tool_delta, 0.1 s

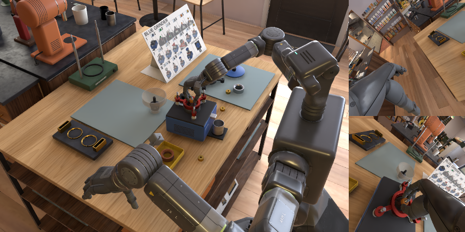R 57 975 1164, 0 100 0, -78 0 62, 13, tips 15 33 124, 24 61 125, 6 61 124, -11 43 56, -22 42 51. L -169 734 496, 0 100 0, 90 0 -44, 96, tips 15 12 123, 21 -106 124, 4 -106 125, -13 -107 122, -28 -104 102. Base. Camera 1142, -2 68 73, 100 2 0

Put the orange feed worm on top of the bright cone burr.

R500500501500500499502t500499500i500501500m500501500r500500500l501500501 L500500500 B500500500
